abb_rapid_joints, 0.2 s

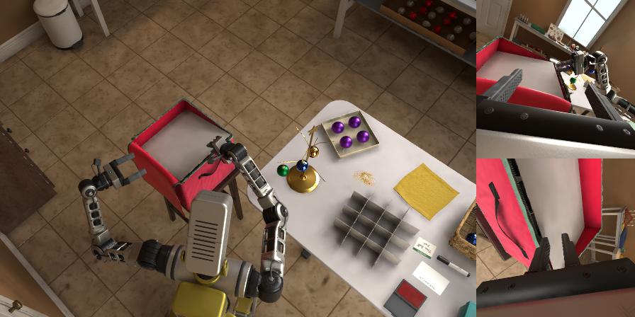R joints 77 -5 -44 68 -121 78 -95, 561 147 965, 35 66 -66, 31 58 75, 22. L joints 2 52 55 113 -65 77 -9, 373 393 1050, 75 -66 -7, -61 -73 31, 110. Torso joints 242. Base. Camera -325 -254 2569, 47 15 -87, 26 -97 -3
T_ROB_R: MoveAbsJ [77.3,-5.2,-43.7,68.2,-121.0,77.6,-94.7], vmax, fine, tool0;
T_ROB_R: g_MoveTo 22.0;
T_ROB_L: MoveAbsJ [1.9,52.2,54.7,112.9,-65.2,77.4,-9.3], vmax, fine, tool0;
T_ROB_L: g_MoveTo 110.0;
Set_torso [241.5];
Set_base [0.0,0.0,0.0];

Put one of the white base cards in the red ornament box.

T_ROB_R: MoveAbsJ [77.4,-4.9,-43.6,68.6,-120.8,78.2,-94.6], vmax, fine, tool0;
Set_base [-0.2,0.0,0.0];
